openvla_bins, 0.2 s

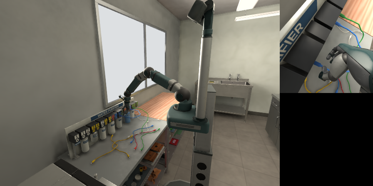R -183 227 1429, -49 86 -15, 50 41 76, 16, tips 17 25 107, 17 69 108, 7 44 73. Base. Camera 768, -4 -97 -25

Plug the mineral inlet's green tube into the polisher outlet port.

132 124 126 135 103 125 44 128 128 128 128 128 128 128 128 129 128 128 128
